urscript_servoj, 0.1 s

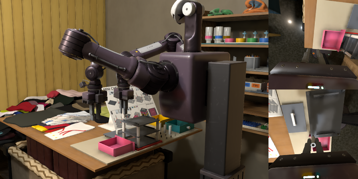R joints 117 6 -114 92 -68 26 85, 465 17 189, 0 0 -100, -100 0 0, 15. L joints 133 53 -128 122 -76 20 -27, 410 242 211, 0 0 -100, 0 -100 0, 22. Torso joints 785. Base. Camera -620 990 554, 71 -69 -17, -70 -72 0
servoj([2.0427, 0.1090, -1.9925, 1.6088, -1.1864, 0.4540, 1.4893]) # right
rq_move(220) # right
servoj([2.3285, 0.9320, -2.2263, 2.1286, -1.3283, 0.3486, -0.4750]) # left
rq_move(204) # left
set_torso([0.785])
set_base([0.000, 0.000, 0.0000])

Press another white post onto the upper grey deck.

servoj([2.0298, 0.1075, -1.9979, 1.6077, -1.1791, 0.4406, 1.4902]) # right
rq_move(255) # right
set_base([0.000, 0.000, 0.0002])
